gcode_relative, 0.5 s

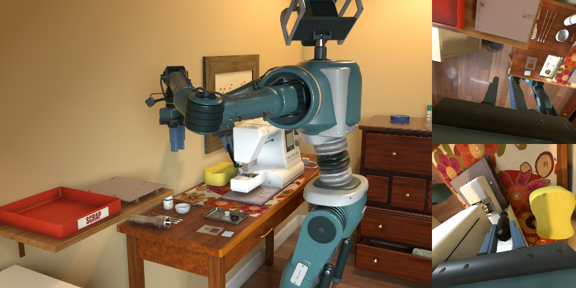R 512 -294 948, -29 -15 -94, 95 -20 -26, 25. L 357 329 1098, 0 0 -100, -1 -100 0, 23. Base. Camera -393 1389 1382, 49 -85 -21, -87 -50 -2

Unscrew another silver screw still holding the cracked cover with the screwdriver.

T1 G91 G1 X-0.1 Y-0.4 Z0.0 A18.5 B-0.2 C56.5 S0.3
